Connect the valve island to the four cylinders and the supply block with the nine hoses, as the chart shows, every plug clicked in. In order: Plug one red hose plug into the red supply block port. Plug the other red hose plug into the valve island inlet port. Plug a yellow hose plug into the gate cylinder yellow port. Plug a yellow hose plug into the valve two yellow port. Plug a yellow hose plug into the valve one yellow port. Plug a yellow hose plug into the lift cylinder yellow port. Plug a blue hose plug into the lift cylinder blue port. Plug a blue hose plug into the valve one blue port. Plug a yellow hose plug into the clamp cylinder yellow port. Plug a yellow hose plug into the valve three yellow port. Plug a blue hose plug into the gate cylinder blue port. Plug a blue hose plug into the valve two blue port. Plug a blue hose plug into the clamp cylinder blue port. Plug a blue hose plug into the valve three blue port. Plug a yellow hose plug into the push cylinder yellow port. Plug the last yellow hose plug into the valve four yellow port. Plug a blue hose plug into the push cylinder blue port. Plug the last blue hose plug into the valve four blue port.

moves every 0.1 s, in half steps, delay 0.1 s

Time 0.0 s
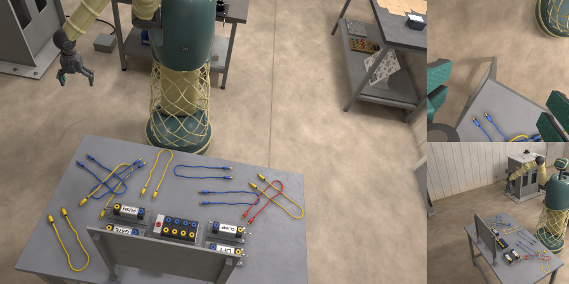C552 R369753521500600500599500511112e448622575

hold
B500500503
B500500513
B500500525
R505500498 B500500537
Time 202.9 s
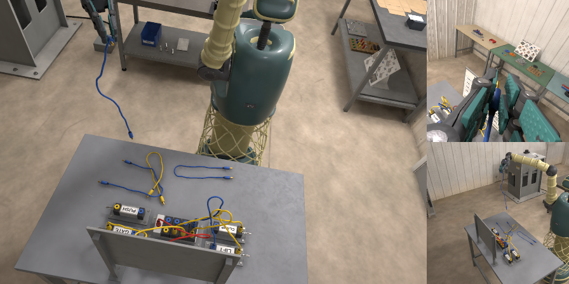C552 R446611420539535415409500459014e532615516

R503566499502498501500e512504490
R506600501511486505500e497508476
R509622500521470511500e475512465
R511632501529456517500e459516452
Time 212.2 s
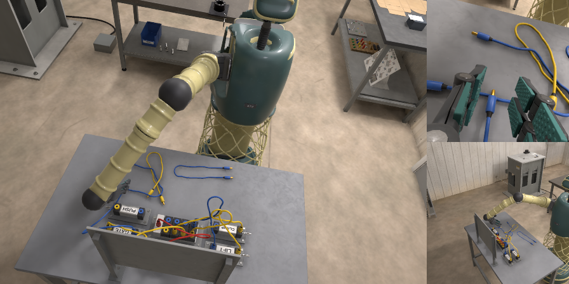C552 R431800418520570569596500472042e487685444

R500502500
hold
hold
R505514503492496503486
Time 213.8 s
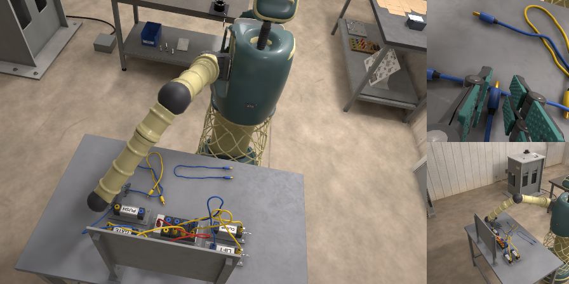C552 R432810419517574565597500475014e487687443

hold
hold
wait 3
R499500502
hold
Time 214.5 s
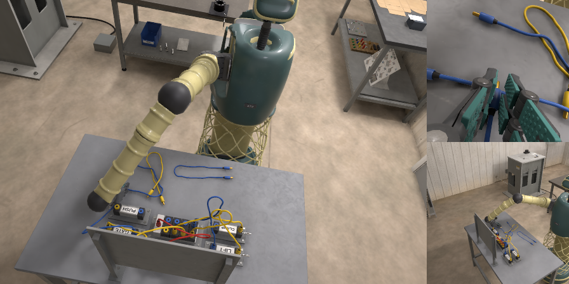C552 R432810419517574565597500475014e487687443

hold
hold
R503468499
R511440496495500502500e521454515
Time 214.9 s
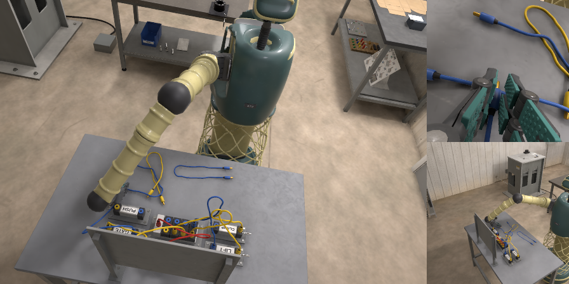C552 R431810419517574565597500475014e487686443

R545434482479498507500e548418529
R582446465462496510500e571394540
R605462452449494512500
R614474448444496514500
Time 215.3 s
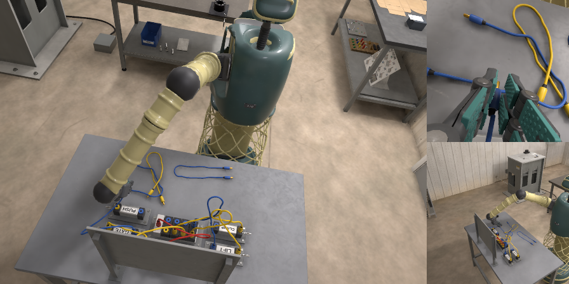C552 R443798413512586549597500477014e501665451

R614476448441496515500
R614472448440496512500
R614466448439496510500
R614464448439494510500
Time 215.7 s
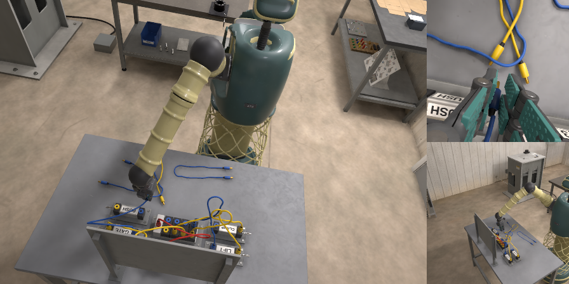C552 R468793402501600508598501480014e515645467

R613464445441494511500
R610468446444494510500
R599472451449496508500
R582478458455496504500
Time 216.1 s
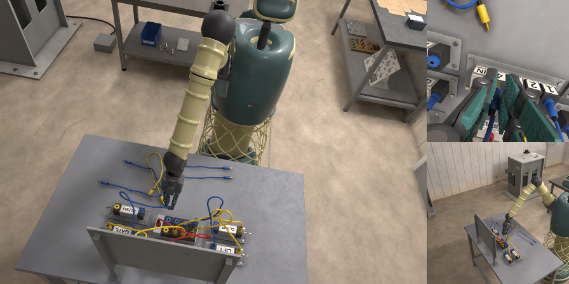C552 R492786390493594465599501484014e519635478

R558484469465496503500
R540490478477498502500
R524494488487498500500
R512498495
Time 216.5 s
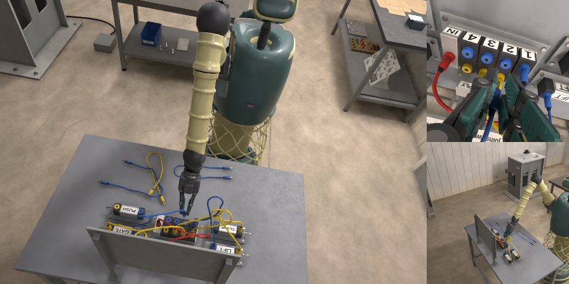C552 R504783384491583445599500485014e513633480

hold
hold
hold
R500500500499500502500
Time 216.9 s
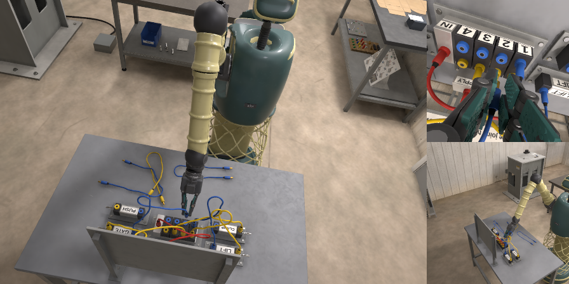C552 R504782384492583444599500486014e512634480

hold
hold
hold
hold
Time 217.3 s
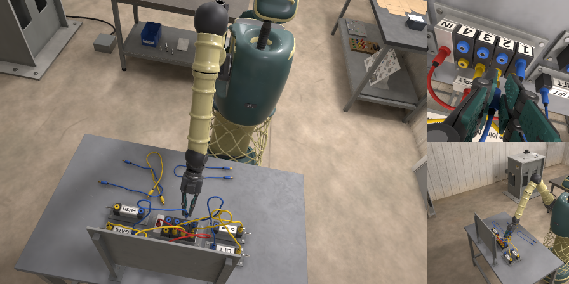C552 R504783383492582444599500486014e513634480

hold
hold
hold
hold
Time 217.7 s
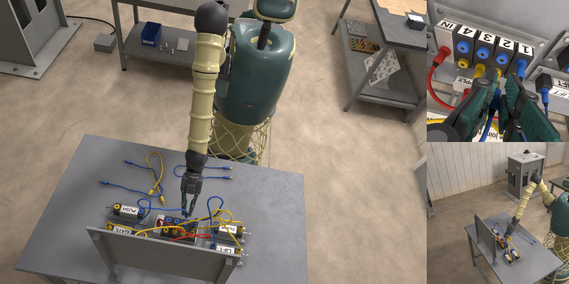C552 R504783383492583444599500486014e513634480

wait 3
R500518500497500501500
R499536497
R499542497497500501500
R500538500
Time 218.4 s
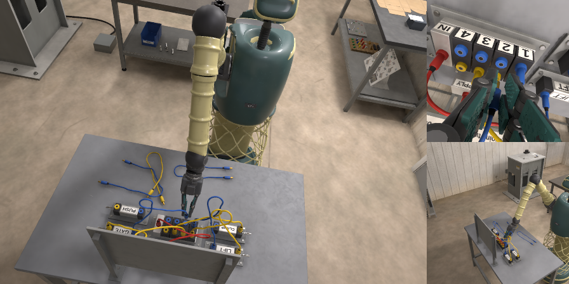C552 R504788383491582443599501486014e509637476

R501528503e473520482
R502520501
R500514500
R500508500
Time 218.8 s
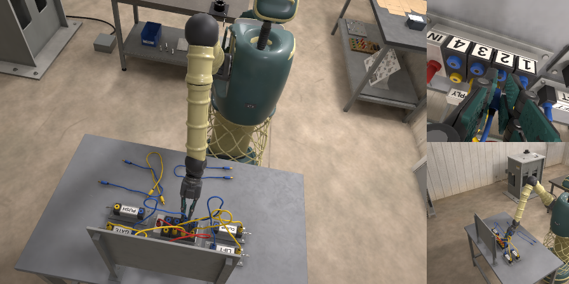C552 R504794383491582443599501486014e505641472

R502504501
R502504501
R500506500
R500508500
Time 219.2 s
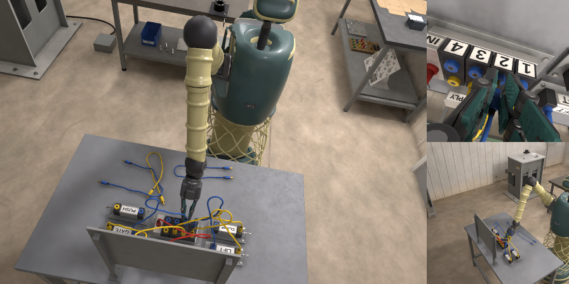C552 R504795383491581443599501486014e505642472

R500506500
hold
hold
R500512500
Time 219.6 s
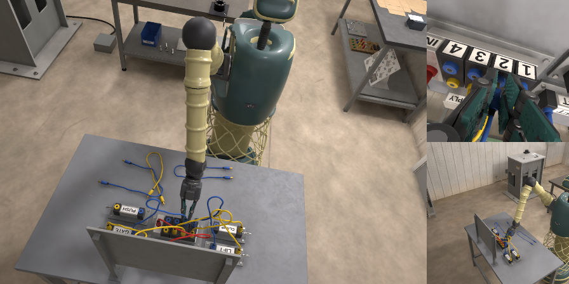C552 R504796383491581442599501486014e504642471

R500522500
R500528500
R500528500
R500526500
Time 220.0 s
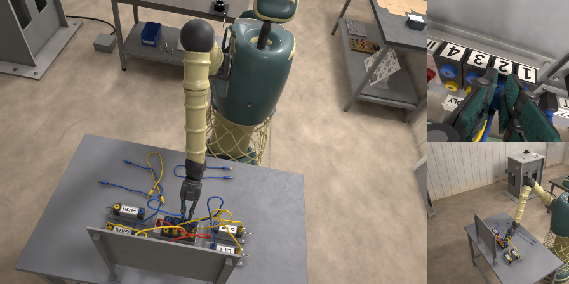C552 R504798383491580441599501486014e501645469

R500516500
R500510500
R500504500
R500500500
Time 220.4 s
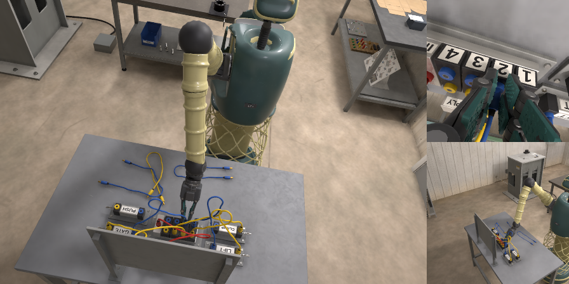C552 R504799383491580441599501486014e502644469

R500498500
hold
hold
hold
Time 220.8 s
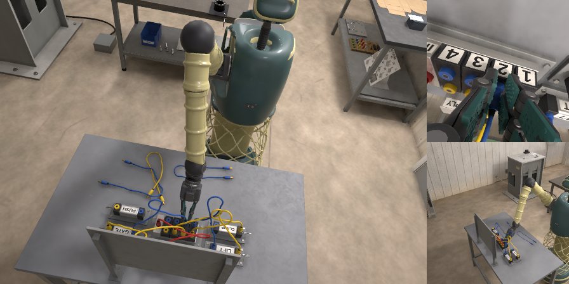C552 R504799383491581443599501486014e503644469

R500498500500500500511
hold
hold
hold
R503486508
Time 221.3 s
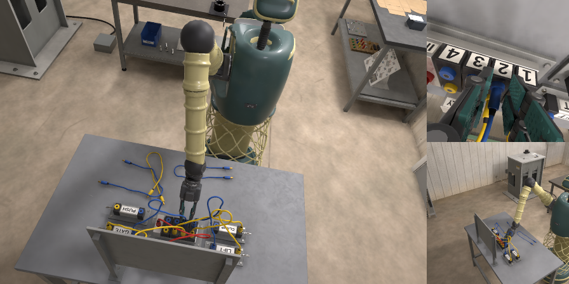C552 R504798383491581443599501486025e503644470

R504460522
R489444539507492499500
R462448553521480499500
R427472551532468498500
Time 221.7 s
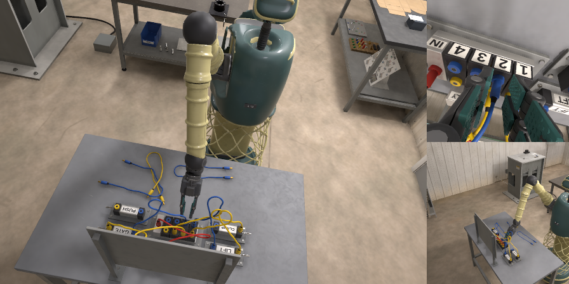C552 R504791388493583444599501488025e504638477

R401500544543458499500
R391520539547454504500
R390524536549454509500
R391522539548454515500
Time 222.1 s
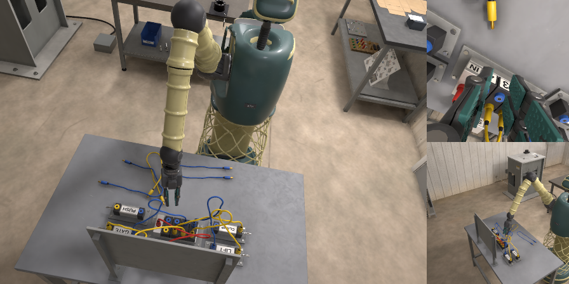C552 R482790399505596474598500522025e492637481

R390520541546452519500e514536449
R390518541545452523500
R393516538543452526500
R396514537540452531500
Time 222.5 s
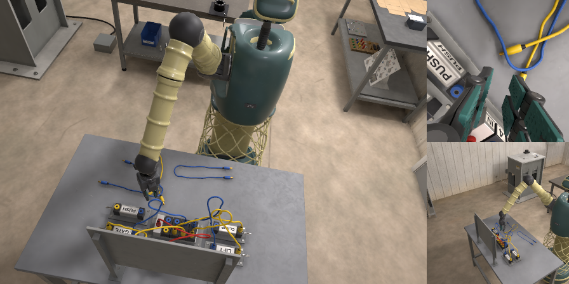C552 R458794408495600507584500555025e495645471

R400514539538452535500
R401514540535454538500
R401516540530454542500
R404518539527452545500
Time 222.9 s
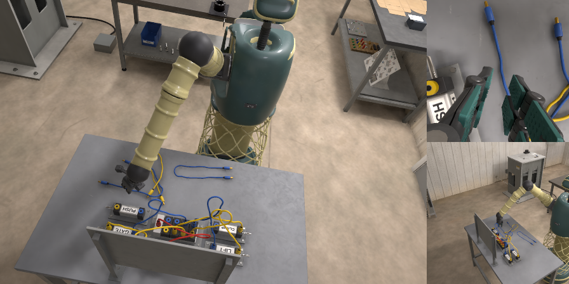C552 R439796415469592525563500578025e504652462

R410516537524452546500
R417516536520456544518
R427514533513462540500
R444512526508470533500
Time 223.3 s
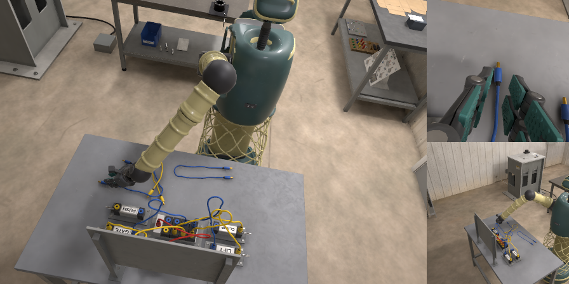C552 R419800423434572523533500594025e526668447

R464510518505478525500
R478506512504486518500
R488502505
hold
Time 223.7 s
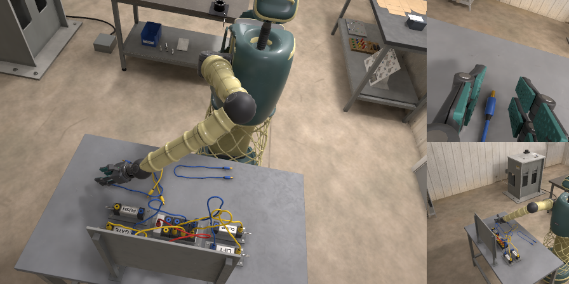C552 R409802427419557513516500599043e546692437

hold
hold
R501514503501500503486
R501528503
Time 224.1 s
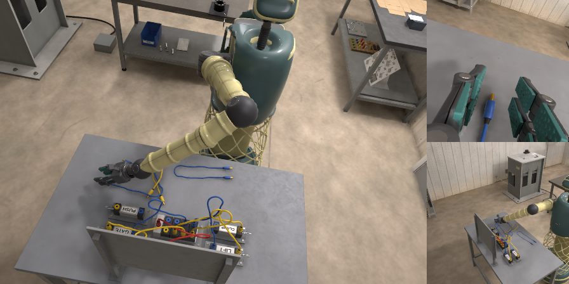C552 R409802427418556513516500599043e547694437

R502536501
R502534501
R501528503
R500520500
